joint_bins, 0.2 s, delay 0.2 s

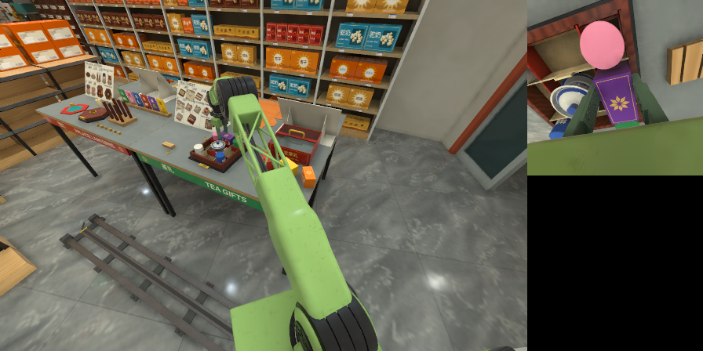R joints -7 62 54 -1 64 -37, 1116 121 75, -1 -2 -100, 69 -72 1, 51. Torso joints 619. Base. Head -16 43. Camera 19 172 745, 70 -20 -69, -28 -96 0

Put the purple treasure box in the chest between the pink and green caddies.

128 129 128 128 127 128 118 128 128 128 128 128 128
